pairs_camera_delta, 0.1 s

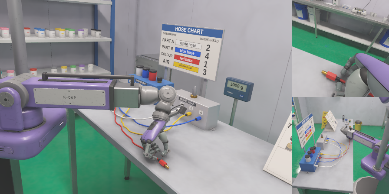R 47 217 814, 25 97 6, -81 24 -53, 6, tips 18 30 104, 18 66 105, 7 36 87, -8 31 78, -18 32 71. Base. Camera 479, 6 -94 -33

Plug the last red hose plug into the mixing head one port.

position x=+1 y=+8 z=+0 rotation rx=-0.5 ry=-0.1 rz=+0.0 grip=+1 thumb thumb_x=+0 thumb_y=+0 thumb_z=+0 index index_x=+0 index_y=+0 index_z=+0 middle middle_x=+0 middle_y=+0 middle_z=+0 ring ring_x=+0 ring_y=+1 ring_z=-1 little little_x=+0 little_y=+1 little_z=+0 | base forward=+0 left=+0 turn_left=+0.0
